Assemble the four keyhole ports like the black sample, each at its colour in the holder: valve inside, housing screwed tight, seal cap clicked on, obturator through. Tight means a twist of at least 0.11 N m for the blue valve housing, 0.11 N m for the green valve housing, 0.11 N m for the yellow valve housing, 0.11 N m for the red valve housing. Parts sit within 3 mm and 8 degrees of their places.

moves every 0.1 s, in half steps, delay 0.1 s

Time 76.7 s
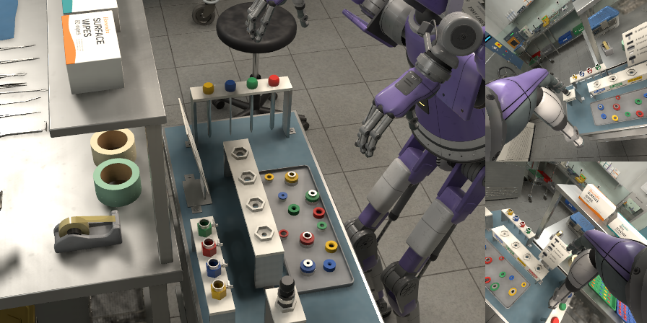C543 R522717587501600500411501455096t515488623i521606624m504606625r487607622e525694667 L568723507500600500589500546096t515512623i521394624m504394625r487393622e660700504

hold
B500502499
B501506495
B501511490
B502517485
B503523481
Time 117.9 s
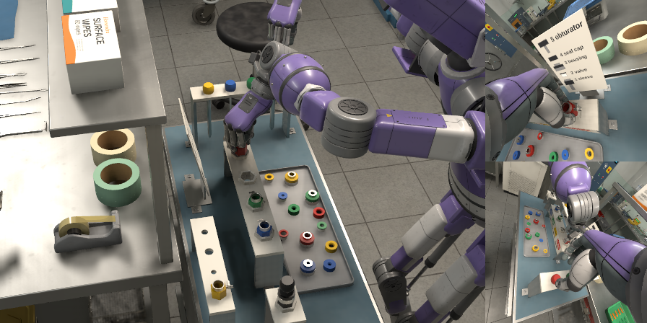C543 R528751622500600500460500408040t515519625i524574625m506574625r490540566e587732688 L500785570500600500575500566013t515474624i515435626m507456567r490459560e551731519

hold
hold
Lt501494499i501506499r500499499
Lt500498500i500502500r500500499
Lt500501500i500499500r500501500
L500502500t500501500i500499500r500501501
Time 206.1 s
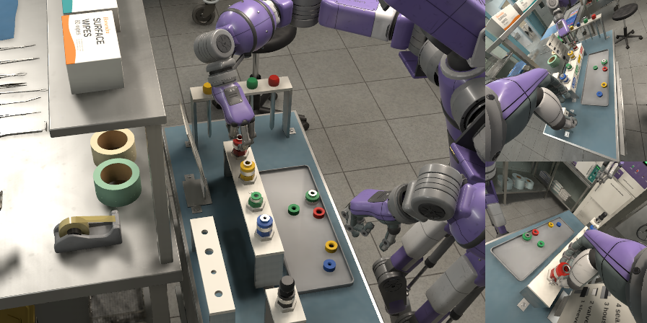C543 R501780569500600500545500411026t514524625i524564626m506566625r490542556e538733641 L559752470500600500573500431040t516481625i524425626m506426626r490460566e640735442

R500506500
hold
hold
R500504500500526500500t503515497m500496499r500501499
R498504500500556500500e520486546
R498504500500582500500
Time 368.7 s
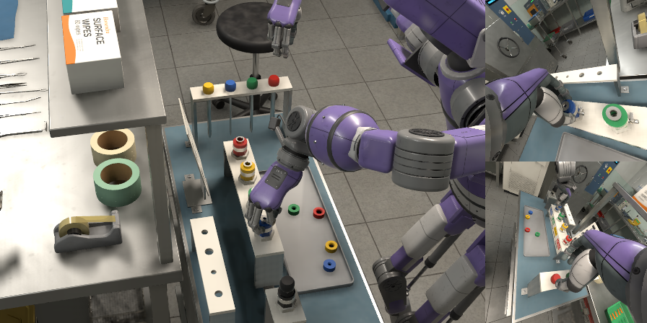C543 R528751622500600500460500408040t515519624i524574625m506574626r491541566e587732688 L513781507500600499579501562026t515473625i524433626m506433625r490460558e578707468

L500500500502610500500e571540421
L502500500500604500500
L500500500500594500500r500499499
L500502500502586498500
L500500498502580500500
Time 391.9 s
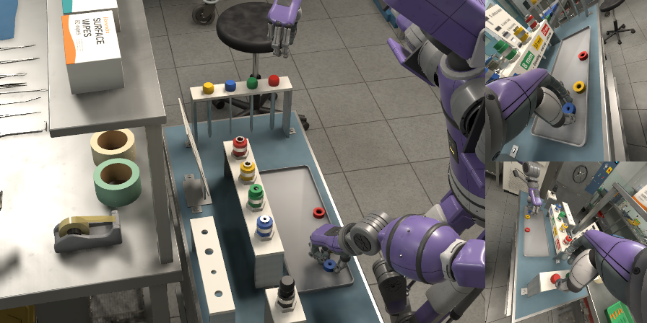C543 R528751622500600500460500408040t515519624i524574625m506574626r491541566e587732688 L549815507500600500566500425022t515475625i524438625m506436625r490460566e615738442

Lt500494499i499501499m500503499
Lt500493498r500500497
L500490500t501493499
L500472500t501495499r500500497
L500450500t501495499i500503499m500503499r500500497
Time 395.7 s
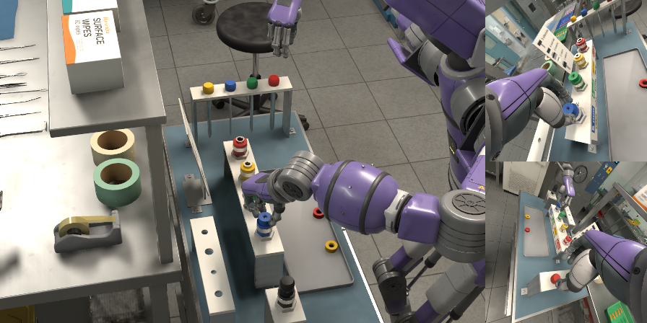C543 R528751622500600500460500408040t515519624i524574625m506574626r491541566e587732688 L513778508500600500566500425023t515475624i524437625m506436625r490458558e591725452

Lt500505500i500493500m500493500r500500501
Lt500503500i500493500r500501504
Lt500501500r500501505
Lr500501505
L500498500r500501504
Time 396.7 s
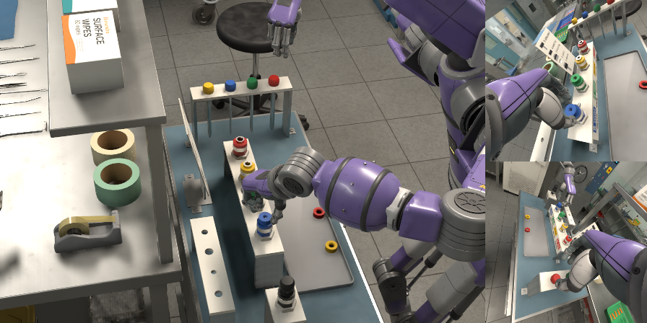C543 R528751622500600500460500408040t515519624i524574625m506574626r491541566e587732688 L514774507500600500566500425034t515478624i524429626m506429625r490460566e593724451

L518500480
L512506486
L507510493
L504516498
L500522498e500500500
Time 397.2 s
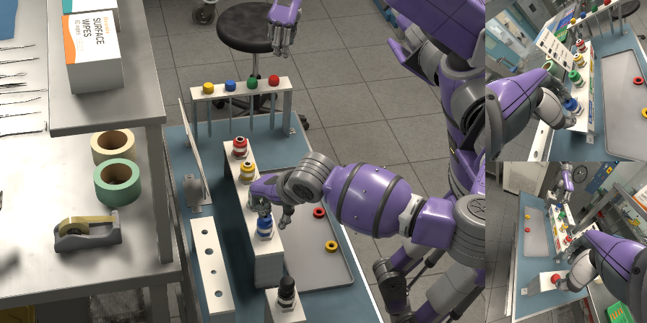C543 R528751622500600500460500408040t515519624i524574625m506574626r491541566e587732688 L517775503500600500566500425034t515478624i524429626m506429625r490460566e597725449

L500528498
L502536498i499499500
L501542496i499498501m501498501
L501546494m501497502
L503546494i500496502m501495503
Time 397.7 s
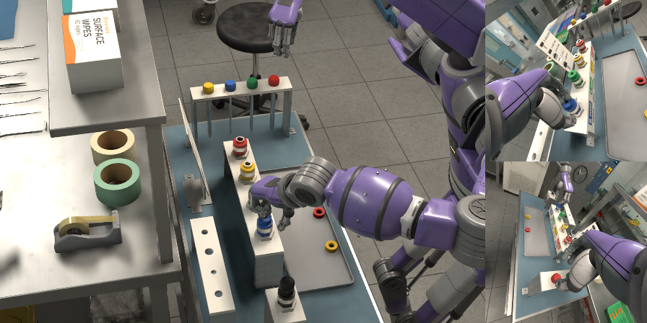C543 R529751622500600500460500408040t515519624i524574625m506574626r491541566e587731688 L517776504497600502566504425031t515478624i524432624m506432623r490460566e597726449

Li500495502
Li500494503m501493503
Li500493503
L503542492i500491503m501491504
L503526494m501490504
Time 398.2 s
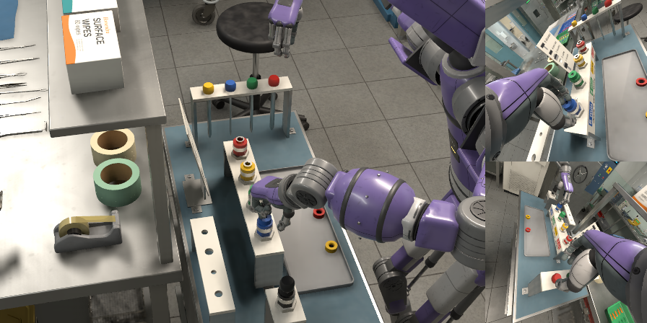C543 R529751622500600500460500408040t515519624i524574625m506574626r491541566e587731688 L517776504496600503566505425032t515478624i524432624m506431624r490460566e597726449

L503506494i499490503
L502478498m501491503
L507458505495502495500i499493501
L529478519498510498500i500502499m500501499
L554522528498516500500i501505498m499505498e523502489
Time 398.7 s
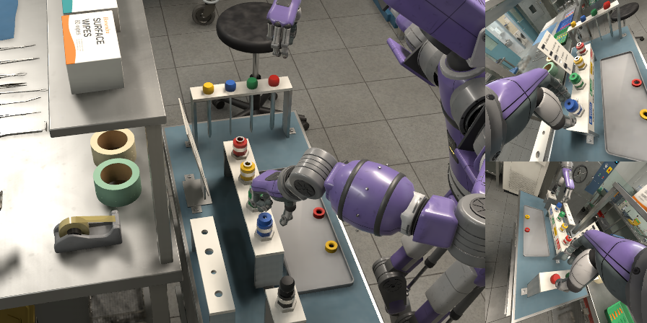C543 R528751622500600500460500408040t515519624i524574625m506574626r491541566e587731688 L520771505500600500564500423041t515478624i523422627m507422627r490460566e598724449

L564558530498518500500i501506498m499506498e527512487
L566566532500520500500
L565570534502520498500i500501500
L565570534502518498500
L564570532500518500500
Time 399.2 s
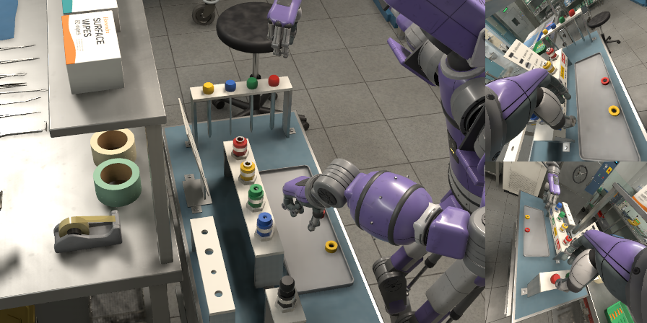C543 R528751622500600500460500408040t515519624i524574625m506574626r491541566e587731688 L537787513500600500550500413036t515478624i524428625m506427625r490460566e604730446

L564570532500518500500
L560568531500518500500e502520500
L552566526500516500500e502516498
L532554516500510500500
L515542508
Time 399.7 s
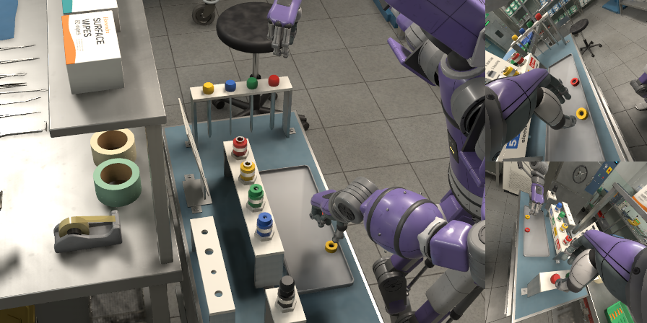C543 R528751622500600500460500408040t515519624i524574625m506574626r491541566e587731688 L551805520500600500537500407036t515478624i524428625m506427625r490460566e605735445

L504522501
L500508500
hold
hold
L500514500
L500530498
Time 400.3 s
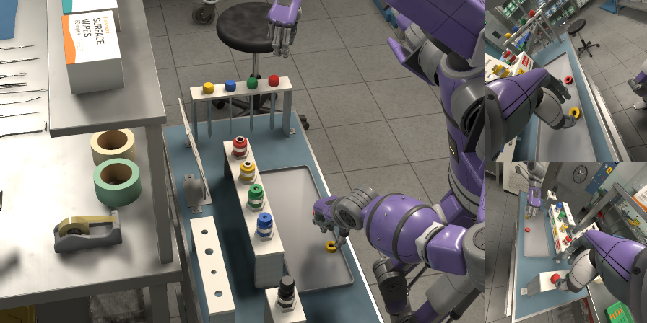C543 R528751622500600500460500408040t515519624i524574625m506574626r491541566e587731688 L552808521500600500537500407036t515478624i524428625m506427625r490460566e604737445

L500536498
L500530500
L500518502
L500506500
hold
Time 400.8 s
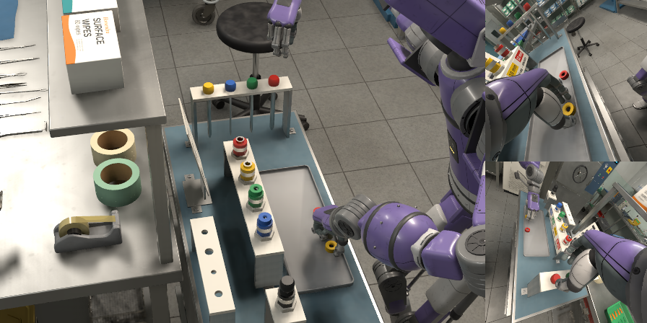C543 R528751622500600500460500408040t515519624i524574625m506574626r491541566e587731688 L552815521500600500537500407036t515478624i524428625m506427625r490460566e603739446

hold
Lt500496500i500505500m500505500
hold
Lt500496500i500505500m500505500
Lt500496500i500505500m500505500
Lt500496500i500505500m500505500
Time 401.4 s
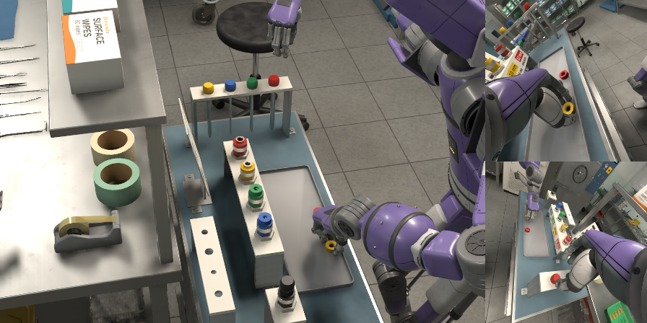C543 R528751622500600500460500408040t515519624i524574625m506574626r491541566e587731688 L552815521500600500537500407025t515474624i524434625m506433625r490460566e603739446

Lt500496500i500505500m500505500
Lt500501500m500501500
Lt500495499i500502499m500502499
Lt501490497i499503498m500503498r500500497
Li499503499
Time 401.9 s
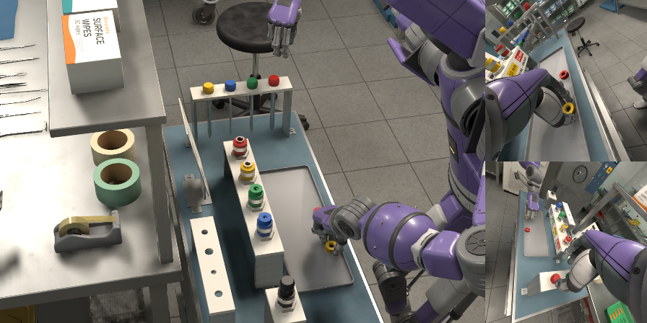C543 R528751622500600500460500408040t515519624i524574625m506574626r490541566e587731688 L552815521500600500537500407021t515473624i524437625m506436625r490460565e603739446

L498490500t501490498i499504499m500504499r500500497
L498468502t500492498i499505499r500500497
L487446510m500505498r500500497
L468430520e473468511
L447428531r500499497e452462520
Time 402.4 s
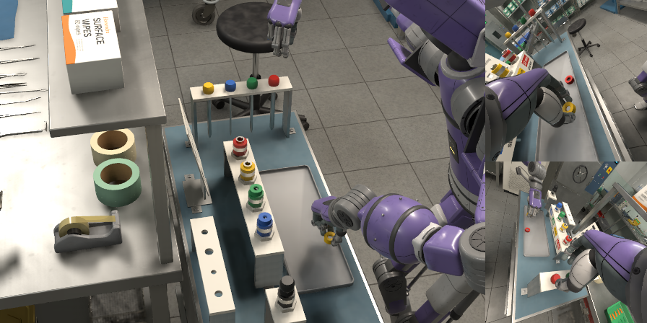C543 R528751622500600500460500408040t515519624i524574625m506574626r491541566e587731688 L548804523500600500537500407020t516472624i523436625m506437625r490460560e601735446

L432434541e437466530
L423438548e428468539
L421442548m500504499r500499498
L421442548
L421442548
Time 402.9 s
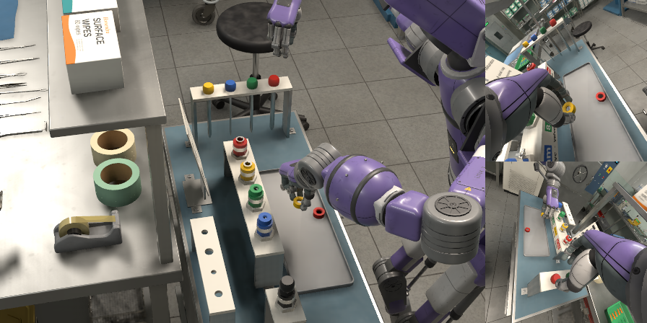C543 R528751622500600500460500408040t515519624i524574625m506574626r491541566e587731688 L529788534500600500537499407020t515472624i523437625m506436625r490458557e583727457

L423444548r500499498
L421442548e441476562
L425446546e445480563
L427454543e450484565
L444476533e462494551
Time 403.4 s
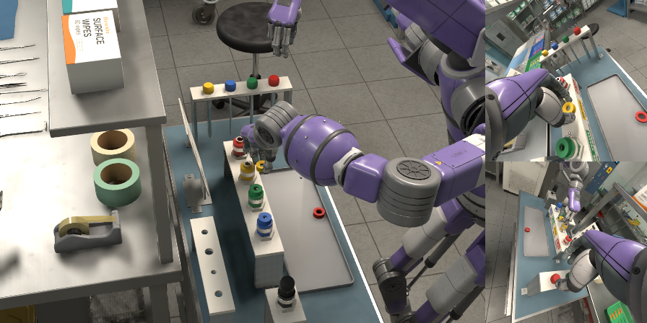C543 R528751622500600500460500408040t515519624i524574625m506574626r491541566e587731688 L509774547501600500537499407020t515472624i523437625m506436625r490457555e568722473

L470504518e479506527
L491518505e493510507
L498512500e500502500
hold
hold
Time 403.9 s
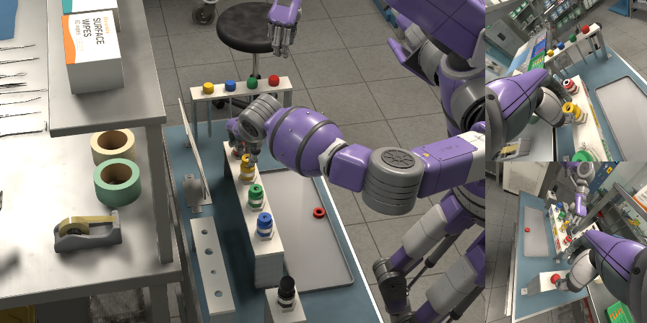C543 R528751622500600500460500408040t515519624i524574625m506574626r491541566e587731688 L505775549500600500537500407020t515472624i523437625m506436625r490457555e565723477

hold
L500504498
L500508498
L500510498
L500510500
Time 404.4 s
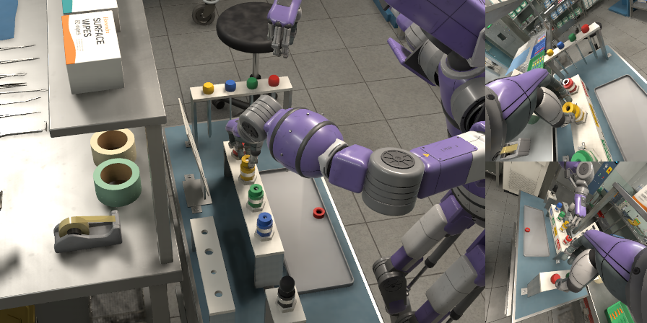C543 R528751622500600500460500408040t515519624i524574625m506574626r491541566e587731688 L505776549500600500537500407020t515472624i523437625m506436625r490457555e565723476

L500510500
L500508500
hold
hold
Lt499494499i500503499m500503499
Lt500498500i500501500m500501500
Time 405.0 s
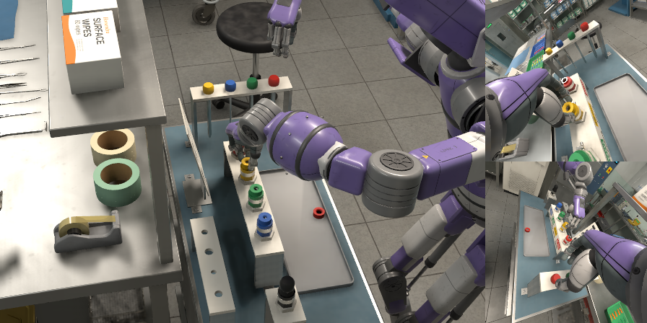C543 R528751622500600500460500408040t515519624i524574625m506574626r491541566e587731688 L505778549500600500537500407020t515472624i523437625m506436625r490457555e565724476

Lt500501500i500499500m500499500
Lt500501500i500498500
Lt500502500i500498500m500498500
Lt500502500i500497500m500497500
Lt500505500i500494500m500493500r500501502
Lt500503500r500501505
Lm500496500r500502508
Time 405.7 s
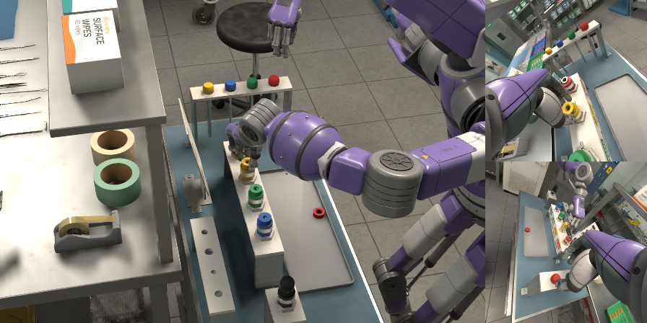C543 R528751622500600500460500408040t515519624i524574625m506574626r491541566e587731688 L505778549500600500537500407031t515476624i524431625m506431625r490458556e565724476

Lr500502507
L500498500r500501505
L500488500r500500503
L502478498r500500502
L505480491
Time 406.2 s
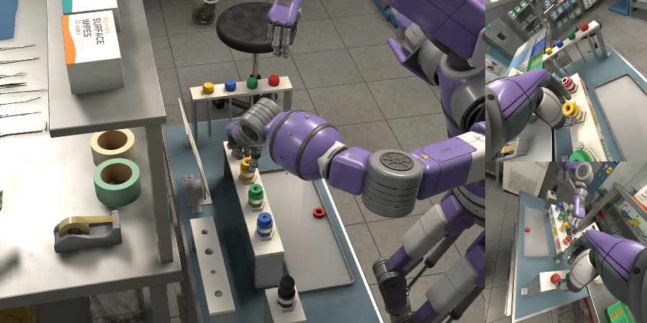C543 R528751622500600500460500408040t515519624i524574625m506574626r490541566e587731688 L505776549500600500537500407034t515477624i524429625m506428626r490459565e566723476

L508486485
L509494477
L509500477
L508506483
L505508491
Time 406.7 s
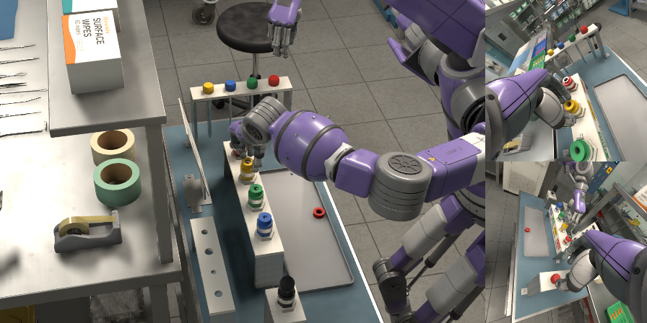C543 R528751622500600500460500408040t515519624i524574625m506574626r491541566e587731688 L507774544500600500537500407034t515477624i524429625m506428626r490460566e569723472

L500516496
L500522500
L500530498500500498500
L500538498e498510500
L500544496
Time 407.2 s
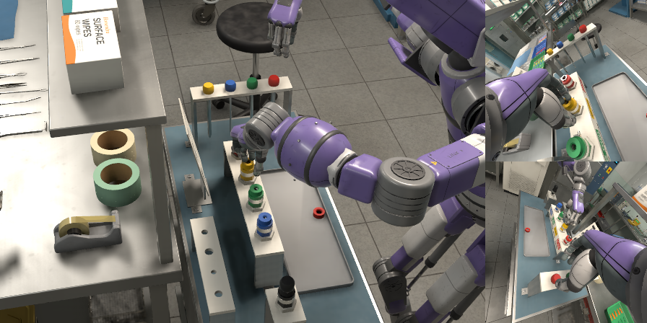C543 R529751622500600500460500408040t515519624i524574625m506574626r491541566e587731688 L507776544499600502537502407032t515477624i524431624m506431624r490460566e569725471

L499546494i500496502
L501546494i500495502m501495502
L501546492i500494503m501494503
Li500493503m501493503
Li500492503m501493504
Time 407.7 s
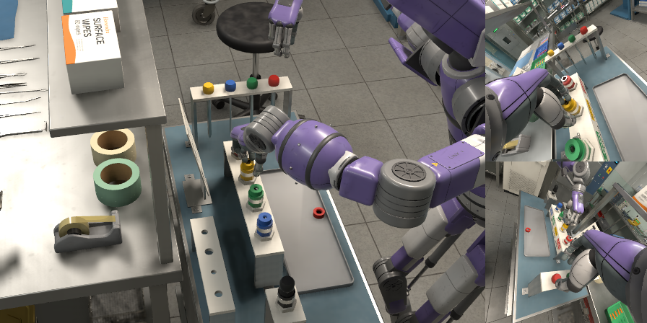C543 R529751622500600500460500408040t515519624i524574625m506574626r491541566e587732688 L507776544498600504537504407030t515477624i524432624m506432623r490460566e569725471

L501544494t500501500i500491503m501491504
L499528494i500490503
L500506496m501490504
L502478498i500490502
L508458503e503470506
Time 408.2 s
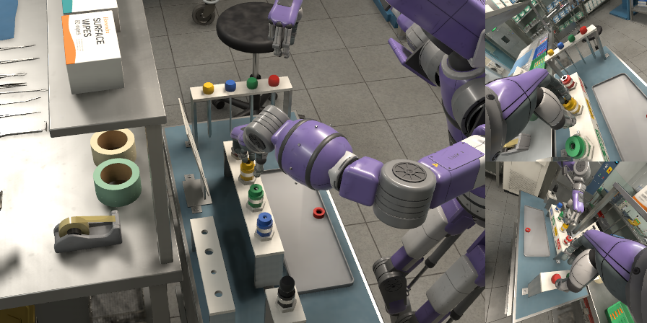C543 R528751622500600500460500408040t515519624i524574625m506574626r491541566e587732688 L507775543500600502537502407037t515478624i524425627m507427626r490460566e569724471

L535478506i500502499m500501499e517474488
L563526506i500506499m499505498e525494473
L575560503i500506499m499506498e532510462
L573564503e528508468
L575572507i500502499
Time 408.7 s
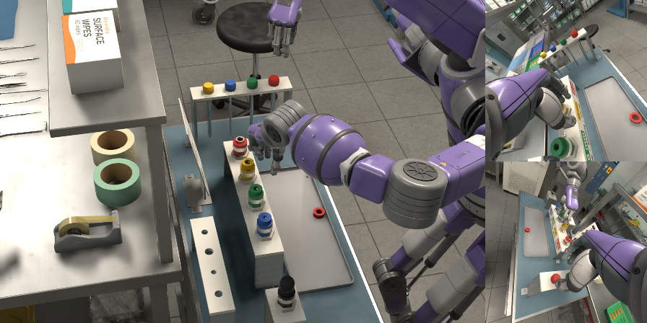C543 R528751622500600500460500408040t515519624i524574625m506574626r491541566e587731688 L520778544500600500537500407037t515478624i524427626m506427626r490460566e575722465

L573568507
L577570507
L573568505
L569570506
L559566505e505522491
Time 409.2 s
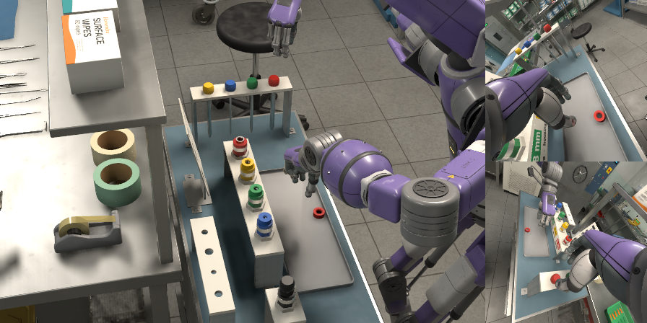C543 R528751622500600500460500408040t515519624i524574625m506574626r491541566e587731688 L540797546500600500537500407035t515478624i524428625m506428626r490460566e580728460

L539556503
L518542502
L504522500
L500508500
hold
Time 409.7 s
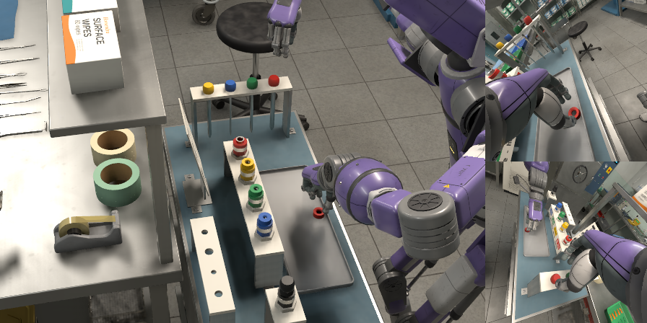C543 R528751622500600500460500408040t515519624i524574625m506574626r491541566e587731688 L547808547500600500537500407035t515478624i524428625m506428626r490460566e579732459

hold
L498514500
L498530500
L500536500
L500530500
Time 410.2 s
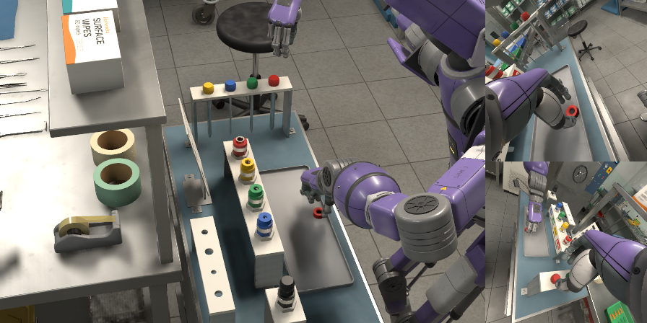C543 R528751622500600500460500408040t515519624i524574625m506574626r491541566e587731688 L547812547500600500537500407035t515478624i524428625m506428626r490460566e578735460

L500518500
hold
hold
Lt500497500i500502500m500504499
Lt500495500i500504500m500506499
Li500504500
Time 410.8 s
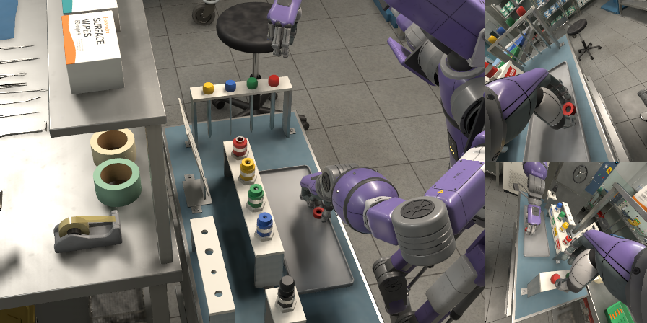C543 R528751622500600500460500408040t515519624i524574625m506574626r490541566e587731688 L547815547500600500537500407031t515476624i524430625m506431625r490460566e578737460

Lt500495500i500504500m500505500
Lt500496500i500504500m500504500
Lt500496500i500504500m500504500
Lt500501500i500504500m500499500
Lt500501500i500505500m500499500
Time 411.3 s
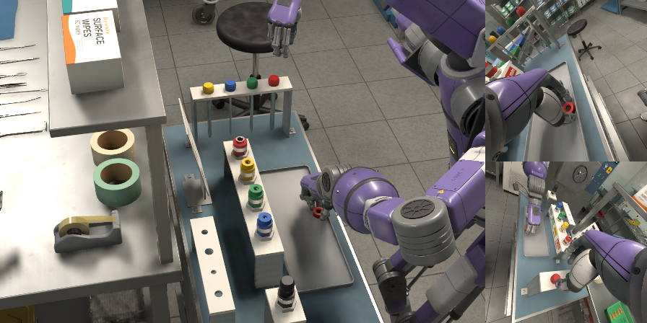C543 R528751622500600500460500408040t515519624i524574625m506574626r491541566e587731688 L547815547500600500537500407022t515473625i524436625m506435625r490460566e578737460

Lt500496499i500501500m500501500
Lt501490498i500501499m500504499r500500499
L500496500t501491498i500499499r500500497
L498478500t500494499i499501499m500503499
L496456502i499503499r500500497
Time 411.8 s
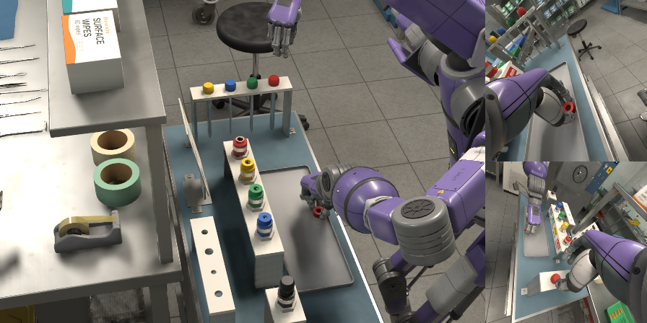C543 R528751622500600500460500408040t515519624i524574625m506574626r491541566e587732688 L547813547500600500537500407021t516471624i524435625m506435625r490460563e578736460

L485434508t500494499m500504499r500500497e499454504
L473422513500498500500e492446515
L453420524500496500500r500499497
L437428532500494500500t500493498
L426440539500492500500r500499498
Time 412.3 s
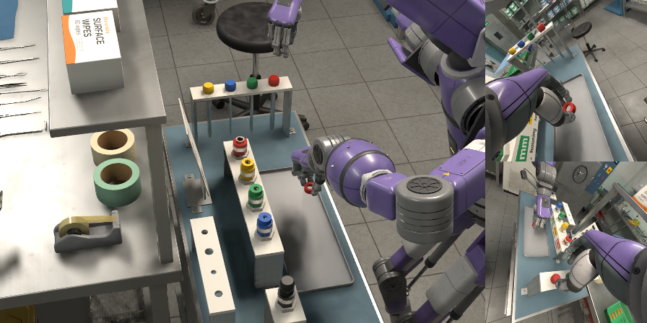C543 R528751622500600500460500408040t515519624i524574625m506574626r491541566e587731688 L537794551500600500539500408021t515471625i523435625m506436626r490459559e575724464

L417444543500490500500
L419448542500490500500t500493498i500504499m500505498r500499499
L419446542500490500500t500492498r500499499e461480559
L417446543500490502500r500499498e463478563
L416448541500492502500t500491498e465488563
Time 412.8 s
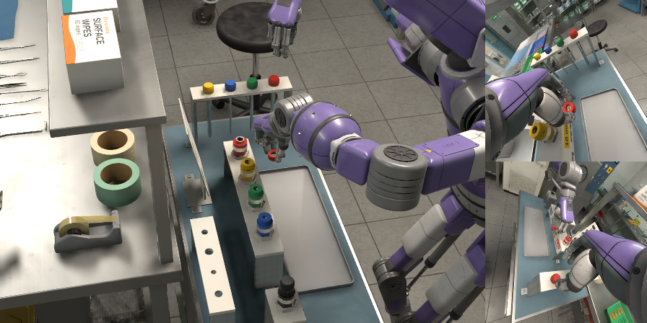C543 R528751622500600500460500408040t515519624i524574625m506574626r491541566e587732688 L515779563501600500547500412020t515471624i524436625m506436625r490457557e564719479

L422456538500492502500e467496562
L430470535500492500500e471502560
L455494524500494502500e483504538
L481516510e492508515
L496518500
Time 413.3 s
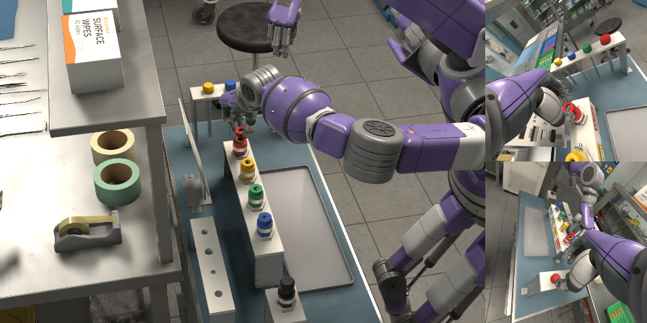C543 R528751622500600500460500408040t515519624i524574625m506574626r491541566e587732688 L501774570501600500552500414020t515471624i524436625m506436625r490457556e558720492

hold
hold
hold
L498504498
L498508496
L500510496
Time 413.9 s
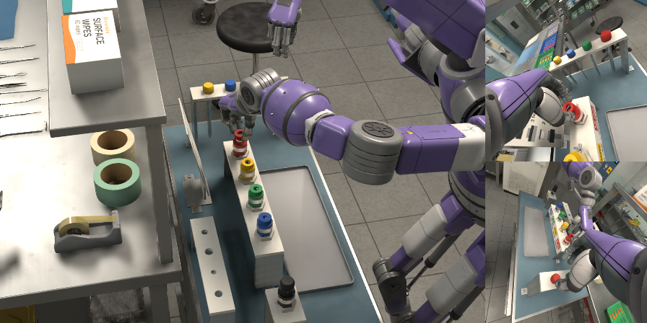C543 R528751622500600500460500408040t515519624i524574625m506574626r491541566e587732688 L500775570500600500552500415020t515471624i524436625m506436625r490457556e558720491

L500510498
L500510500
L500508500
hold
hold
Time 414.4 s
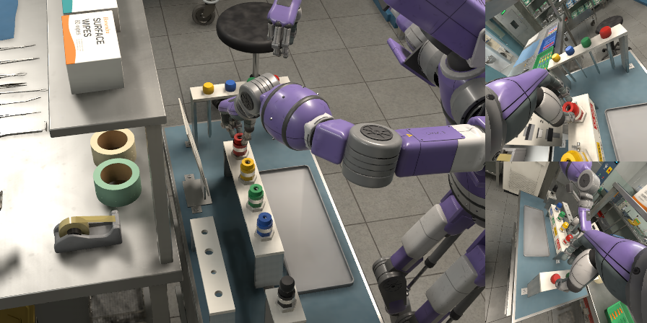C543 R528751622500600500460500408040t515519624i524574625m506574626r491541566e587732688 L500778570500600500552500415020t515471624i524436625m506436625r490457556e558721491

Lt500494499i499503500m500504499
Lt500498500i500501500m500501500
Lt500501500i500499500m500499500
Lt500501500i500498500m500499500
Lt500502500i500498500m500498500
Lt500502500i500497500m500497500
Lt500505500i500495500m500494500r500501501
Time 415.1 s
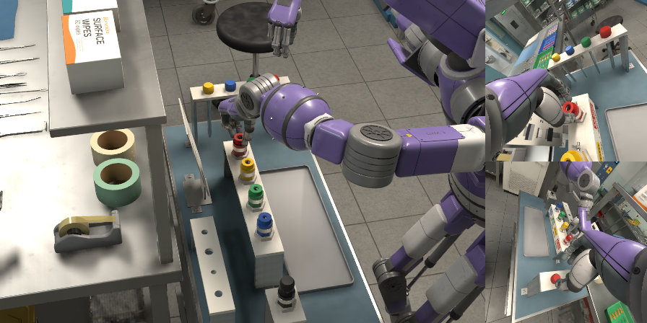C543 R528751622500600500460500408040t515519624i524574625m506574626r491541566e587732688 L500778570500600500552500415024t515473625i524434625m506434626r490457556e558722491

Li500496500r500501505
Lr500502506
Lr500502506
L500498500i500499500r500501505
L500488500
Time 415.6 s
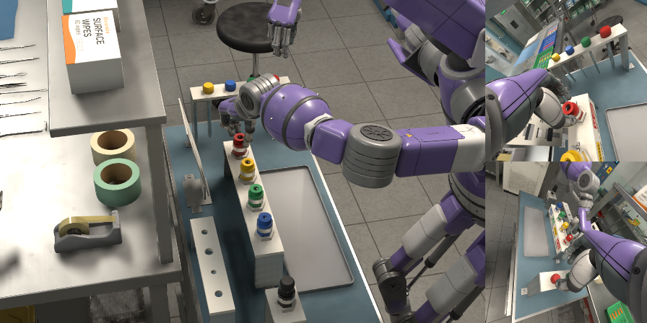C543 R528751622500600500460500408040t515519624i524574625m506574626r491541566e587732688 L500778570500600500552500415034t515477625i524429625m506428626r490460563e558721491

L500478500r500500502
L505480493r500500501
L510488487
L514494480
L513498478
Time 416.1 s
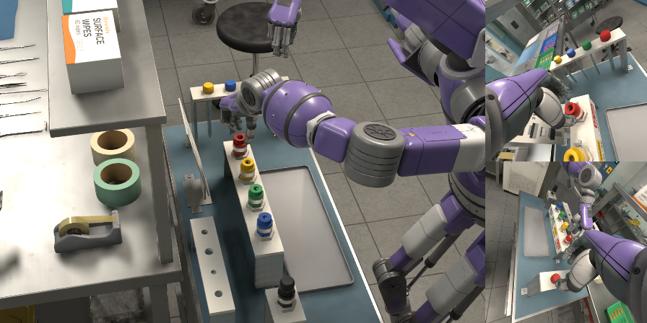C543 R528751622500600500460500408040t515519624i524574625m506574626r491541566e587732688 L502774568500600500552500415034t515478625i524429625m506428626r490460566e560720488

L510504485
L505508493
L502516498
L500522500e500502500
L502528500
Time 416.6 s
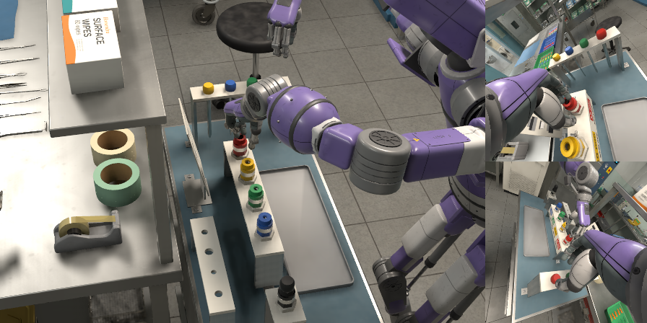C543 R528751622500600500460500408040t515519624i524574625m506574626r491541566e587732688 L503775565499600501552501415033t515478625i524429625m506429625r490460566e561720486

L502536498
L501542496i500498501
L501546496
L501546496i500496502m500496502
L501546494i500495503m500495503
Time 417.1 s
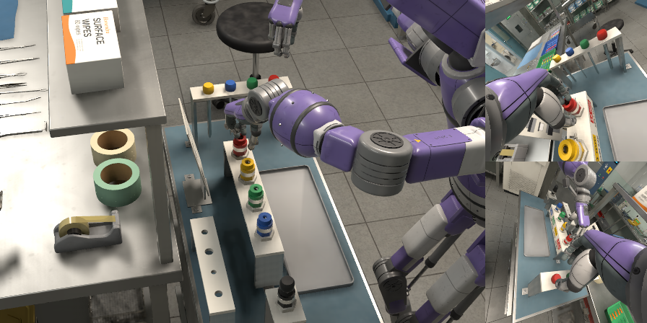C543 R529751622500600500460500408040t515519624i524574625m506574626r491541566e587731688 L503776566497600504552505415031t515478625i524432624m506432623r490460566e561721485

Li500494503m501494503
Li500493503m501493503
R492500499t500502500i500499500m500499499 L503544494t500502500i500490503m501490503
R475506497500506500500t500505500i499498500m500497499r500500499 L503526494t500503500i500487503m501487503
R457514493500510500500t500502500i500499500m500499500r499500500 L501502494i500486503m501487504
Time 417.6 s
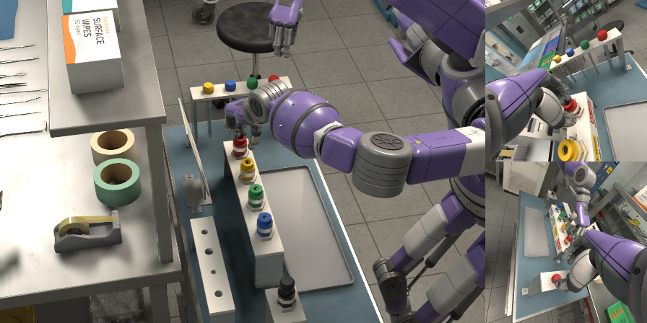C543 R528751622500600500460500408039t515520624i524574625m506574625r490541566e586731688 L503776566497600504552505415033t515478625i523431625m506430624r490460566e561721485

R434524488500516500500t500505500i500498500m500497500r500500499 L501470494i500487502m501489503
R415528484500522500500t500499500i500500501m500501500r500500501 L506444487e512464497
R409530483500524500500 L525442459498496498500i500503499m500502499e532458466
R411532481500524500500i500501500 L543464426498494498500i500507499m499506498
R407534479500526502500 L551476407500492500500i500507499m499507498
